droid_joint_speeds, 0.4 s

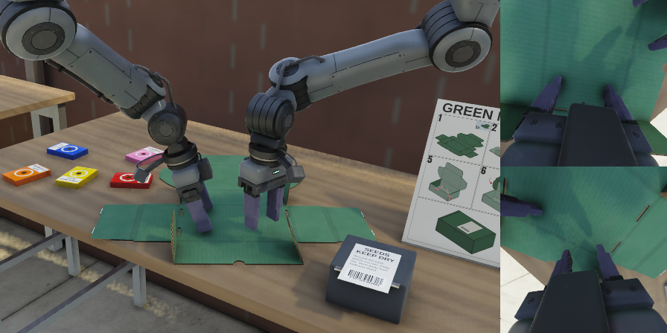R joints 27 10 -81 77 -56 -57 101, 265 16 52, 3 0 -100, 50 -86 2, 48. L joints 24 28 -65 68 -48 -22 1, 352 116 19, -5 -34 -94, -99 16 0, 80. Torso joints 669. Base. Camera -575 251 525, 90 -22 -39, -22 -98 5

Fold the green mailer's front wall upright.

[0.29, -0.21, -0.84, 0.00, 0.15, 0.20, -1.10, 0.36, 0.00, 0.00, 0.00, -0.01, 0.00, 0.00, 0.00, 0.15, 0.001, 0.000, 0.000, 0.000]
